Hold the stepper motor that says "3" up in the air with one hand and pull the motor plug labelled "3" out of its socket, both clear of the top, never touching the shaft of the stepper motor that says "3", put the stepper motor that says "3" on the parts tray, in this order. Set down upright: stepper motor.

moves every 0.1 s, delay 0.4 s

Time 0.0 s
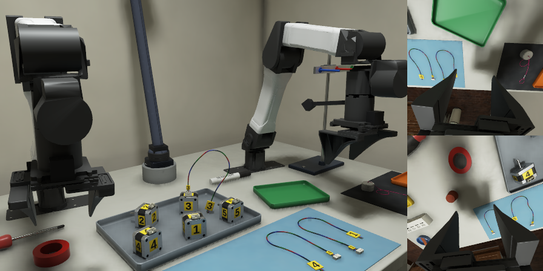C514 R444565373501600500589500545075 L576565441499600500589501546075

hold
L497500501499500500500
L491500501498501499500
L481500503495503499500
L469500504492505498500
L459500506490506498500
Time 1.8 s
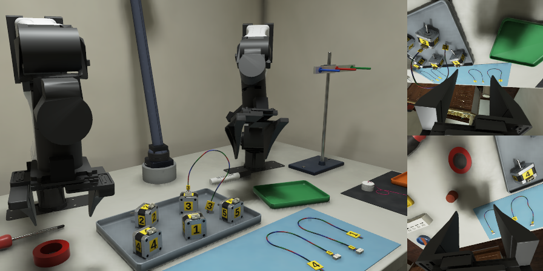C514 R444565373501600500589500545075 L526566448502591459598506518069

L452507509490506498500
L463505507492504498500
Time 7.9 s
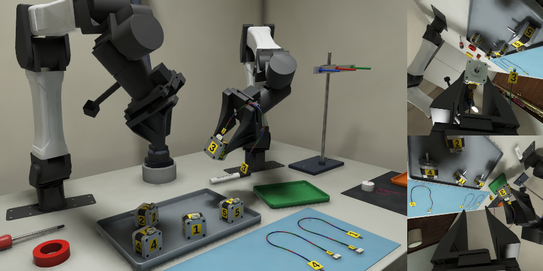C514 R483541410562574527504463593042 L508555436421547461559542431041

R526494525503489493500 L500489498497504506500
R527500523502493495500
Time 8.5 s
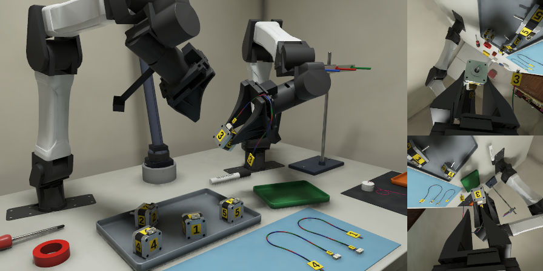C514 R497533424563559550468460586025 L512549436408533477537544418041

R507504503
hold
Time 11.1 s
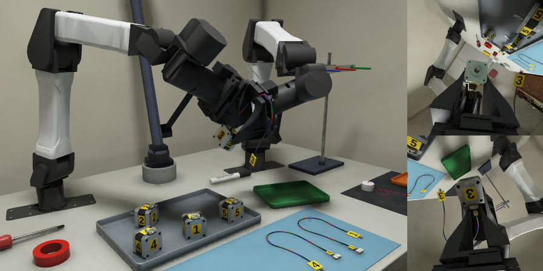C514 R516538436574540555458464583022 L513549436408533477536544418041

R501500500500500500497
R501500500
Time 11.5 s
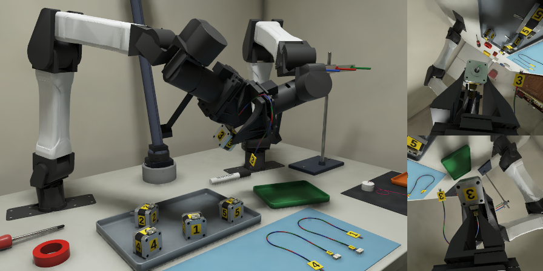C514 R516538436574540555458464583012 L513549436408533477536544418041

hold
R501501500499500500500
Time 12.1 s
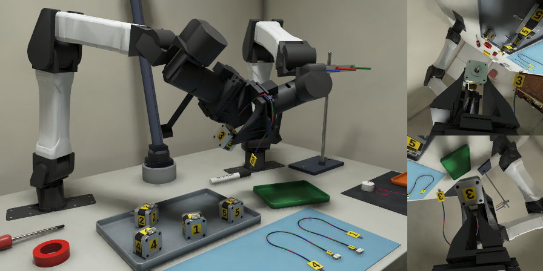C514 R516538436574539555458464583008 L513549436408533477536544418041

R501499499499500499500 L497494500
R502497499 L497495500500501504500
R503494499498500497500 L496496501501501503500
R505490498497499495500 L496498502
R506487498497499493500 L497500503502501502500
R508484498497499491500 L497502504503501501500
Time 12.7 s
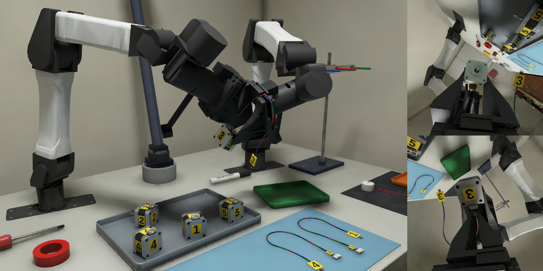C514 R516538436574539555458464583008 L513549436408533477536544418041

R510481498496499489500 L498504505504501500500
R511478497496499488500 L498506506505500500500
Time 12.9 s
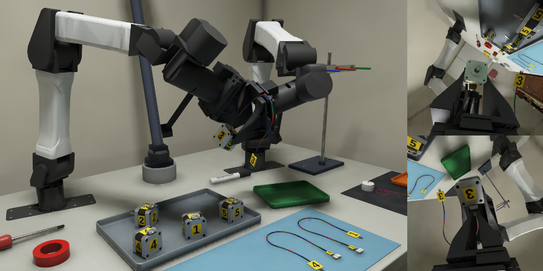C514 R516538436574540555458464583008 L512549436408532478536545418041

R513475497495498486500 L498507507506500499500
R515472497495498484500 L498509508507500498500
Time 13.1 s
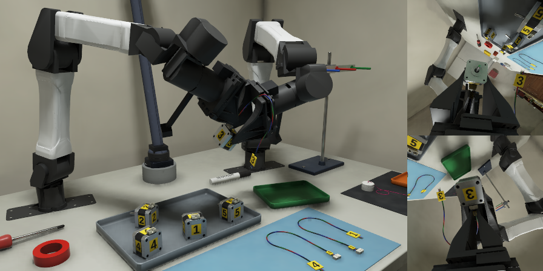C514 R516537436574540555458464583008 L512549436408532478535545418041

R515471496495498484500 L499509508
R512475497496498487500 L500507507506500498500
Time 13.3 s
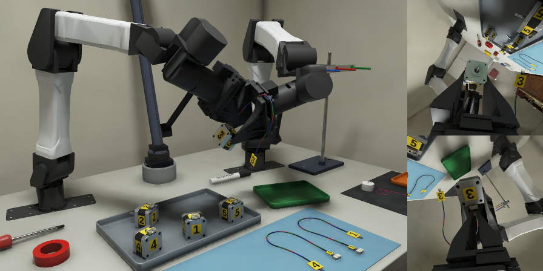C514 R516537436574540554458465584008 L512549436408532478535545418041

hold
R503492501499499496500
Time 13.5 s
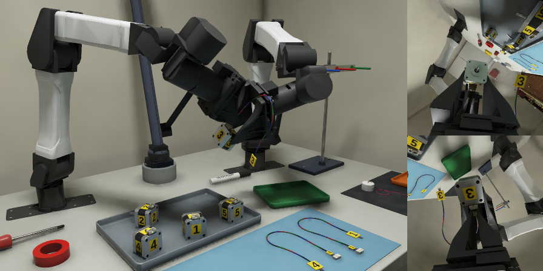C514 R516537436574540554458465584008 L512549436407531478534546418041

hold
hold
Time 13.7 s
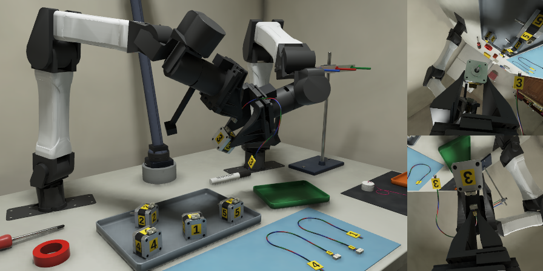C514 R519532435577534554454472584008 L512551438408534480535547419041

hold
hold
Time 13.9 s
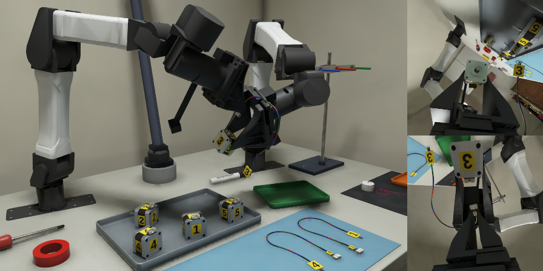C514 R520530435578532554453474584008 L512552438409536480536549421041

hold
hold
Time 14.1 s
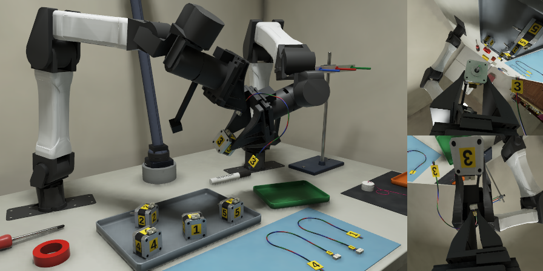C514 R520530435578532554452475584008 L512552438409536480536549421041

hold
hold
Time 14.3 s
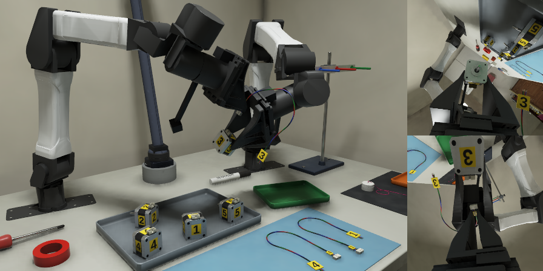C514 R520530435578531554452475584008 L512552438409536480536549421041

hold
hold
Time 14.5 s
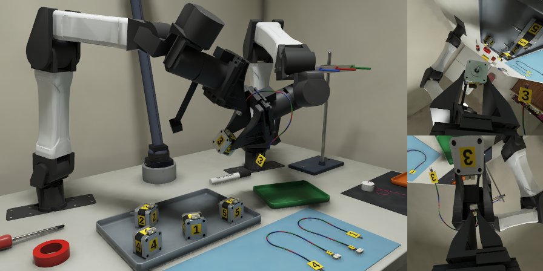C514 R520530435578531554452475584008 L512552438409536480536549421041

R499497500
R496496498
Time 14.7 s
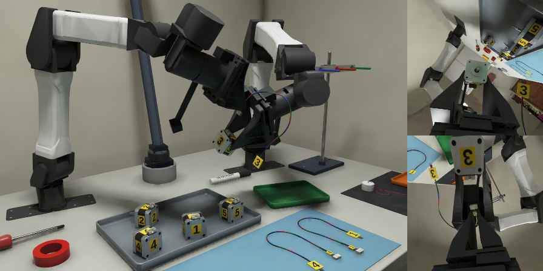C514 R520530435578531554452475584008 L512552438409536480536549421041

R492495496 L499498502
R484494490 L504500504500500499500
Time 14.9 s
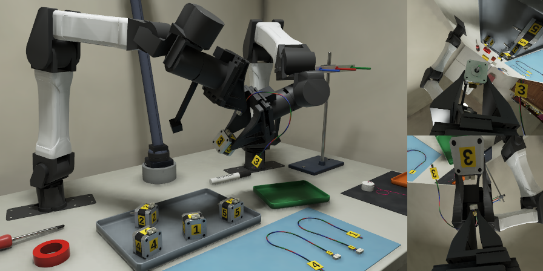C514 R520530435578531554452475584008 L512552438409536480536549421041

R477495484499500500500 L510503506499500496500
R475499478497501503500 L520506509497499492500
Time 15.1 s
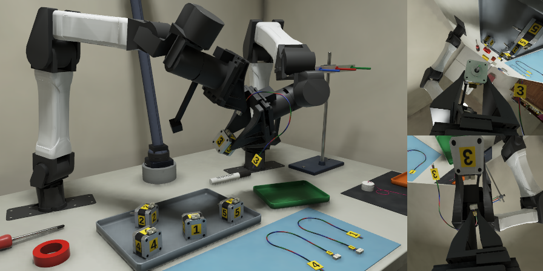C514 R520530435578531554452475584008 L512552438409536480536549421041

R476504474496503505500 L529509511495498489500
R482511469493505508500 L536512515494498486500
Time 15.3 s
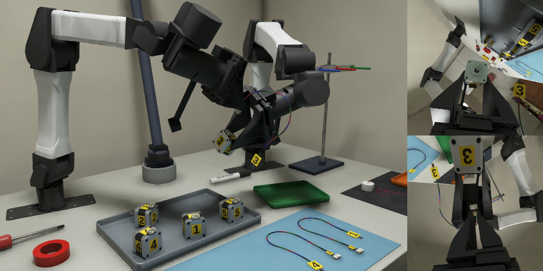C514 R519529434579531554452476584008 L512552438409536480536549421041

R488520466491507511500 L540515518494497484500
R493526464489508513500 L542515519494497483500
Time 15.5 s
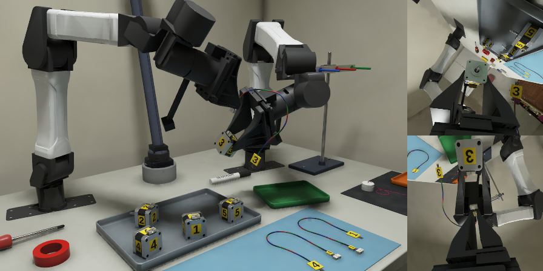C514 R515528431579531553452476584008 L514554440410539480538548421041

R495528465488509514500 L543516518494497483500
R497529465488509514500 L543517518494498483500
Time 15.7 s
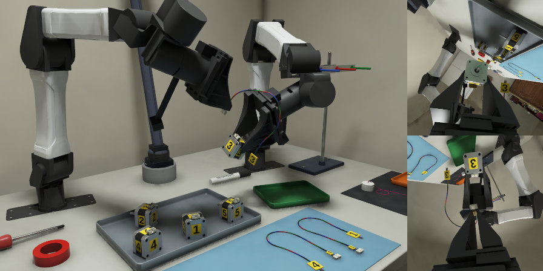C514 R511528426579535551454477586008 L519556441414546478543542420041

R497530464488509514500 L541518518494498483500
R496530463488509514500 L535520515495498486500
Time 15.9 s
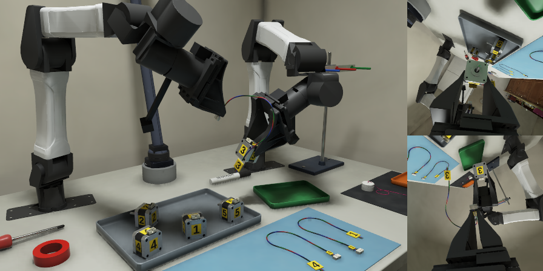C514 R508532420578543546459479589008 L527559444420554475549534419041

R495530463488509515500 L529523511495498488500
R496531466488509515500 L520527506496499492500
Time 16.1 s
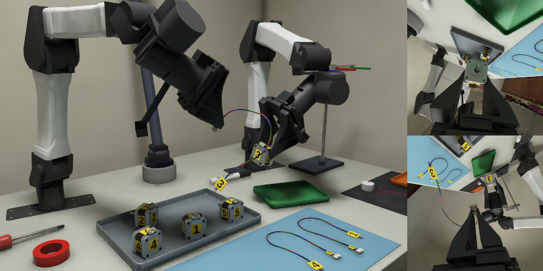C514 R507537413576552538466483592008 L536563447428563471554524420041

R498534469490508515500 L512530503497500495500
R500537475492506516500 L505530501
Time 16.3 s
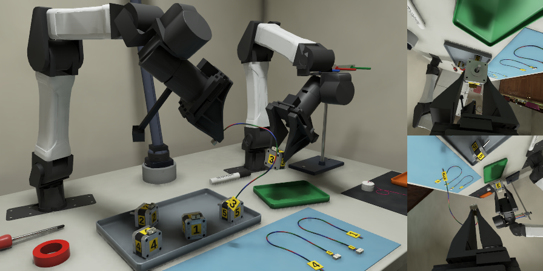C514 R507542407573562529473487595008 L544566451436570468558515420041

R503540483494504516500 L501527500
R506545492496502516500 L500522499
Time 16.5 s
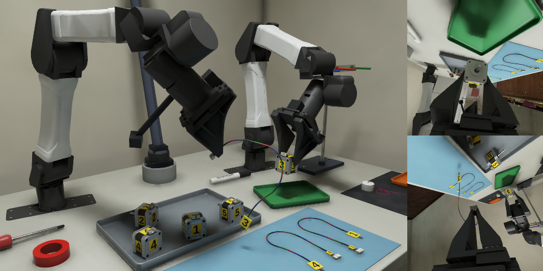C514 R506548400569570519480493598008 L550571454443574465560509420041

R508548497498501516500 L500517498
R508548500499500517500 L499512498
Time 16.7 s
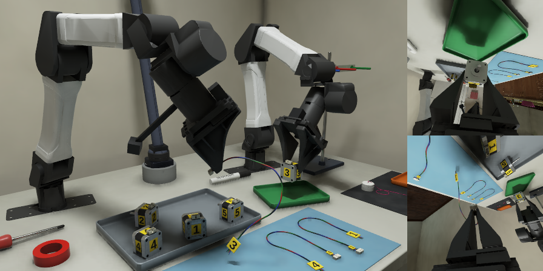C514 R506554394563577511486498599008 L553577455446576464561505421041

R508547501499500516500 L499509498
R507544501500501515500 L500506497
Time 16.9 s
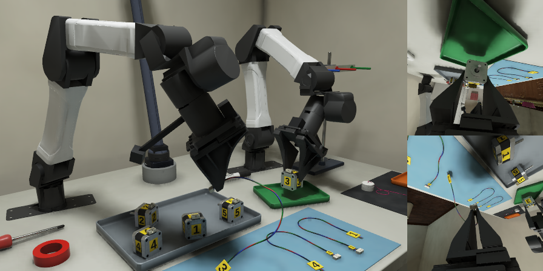C514 R507561390555584505489501599008 L553582455447576464561505421041

R505538501500501513500 L500504497
R503530501500501510500
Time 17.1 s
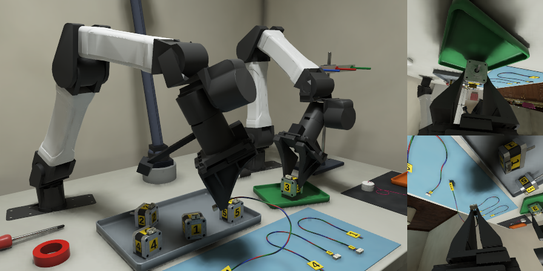C514 R508570389546589504489502599008 L553586455447576464561505421041

R501523501500500507500
R500517501500500505500
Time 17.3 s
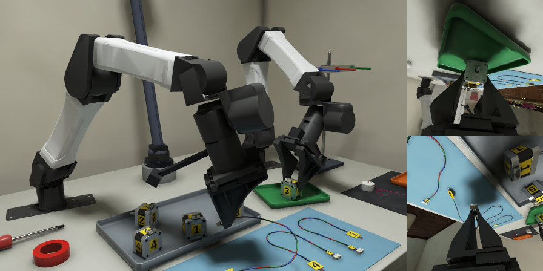C514 R510578389537593503489501599008 L553588455447576464561505421041

R500512501
R499508500500501502500
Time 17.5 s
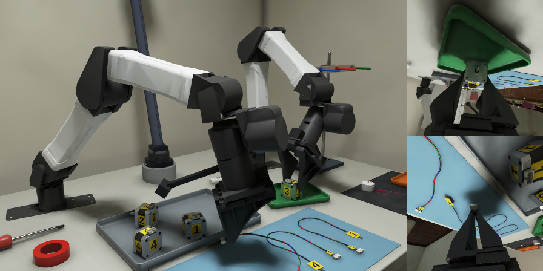C514 R512586389529596503489501599008 L553588455446576464561505421041

R500505500
R500504500500500501500
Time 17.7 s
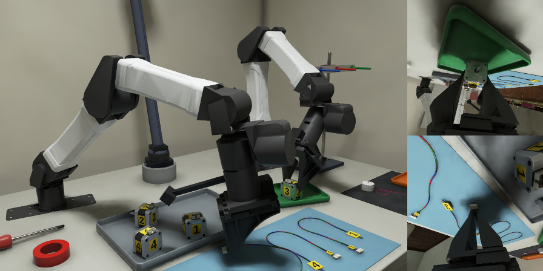C514 R512590390525597502489500599008 L553588455446576464561505421041

hold
hold
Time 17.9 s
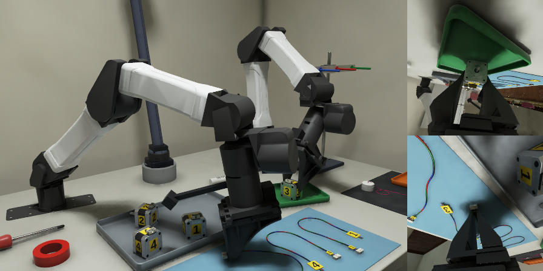C514 R512592390523597502489500599008 L553588455446576464561505421041

R500504499500500501516 L501503497499500499510
L501503498499500499505
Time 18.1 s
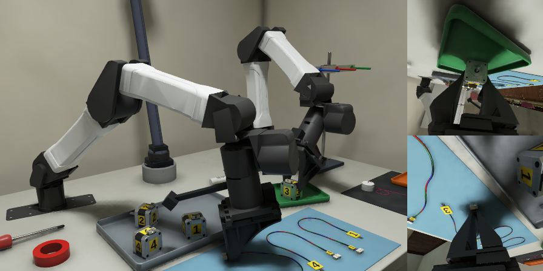C514 R512593390522597502489500599008 L553588455446576464561505421041

hold
R499504505
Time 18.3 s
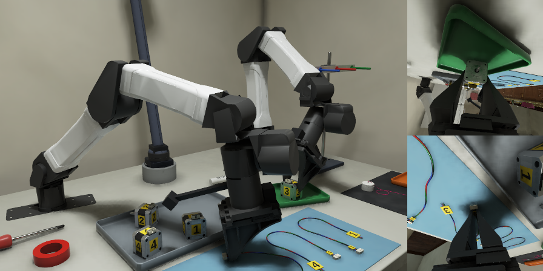C514 R512593390522598502489500599008 L553588455446576464561505421041

R499504505502500501511 L502501498499500499519
R499503505
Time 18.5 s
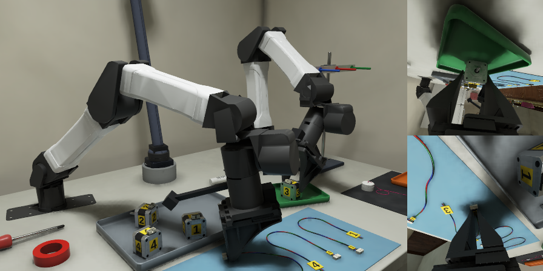C514 R512593389522598501489502599020 L553588455446576463561505421048

L501500499
hold
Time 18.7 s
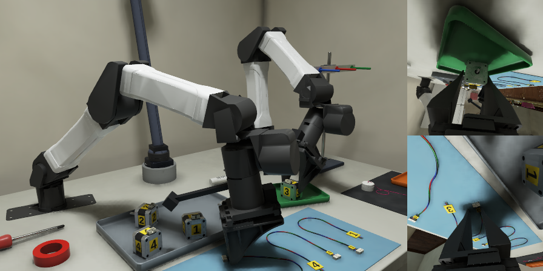C514 R512593389522598501489502599024 L553588455446576463561505421046

R499503509 L501499499
R499502509 L502496500
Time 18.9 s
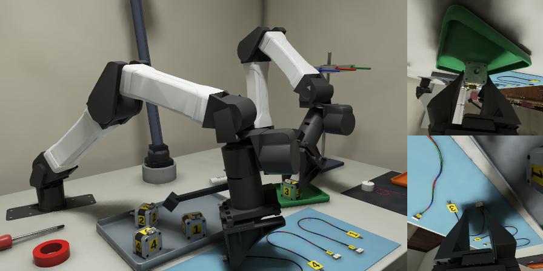C514 R512592387522598498489504599035 L553588455446576463561504421057

R498494509 L504486502
R497482509 L507474505
R496471505 L510463508
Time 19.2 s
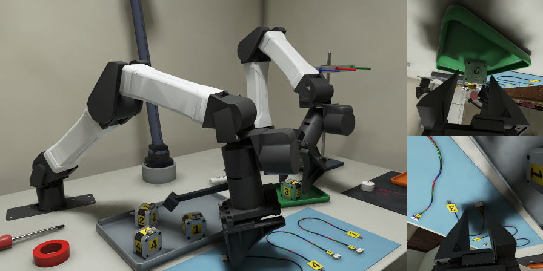C514 R512592388522598499489504599035 L553588455446576463561504421065

R495462503 L512457510
R495462502 L511459510
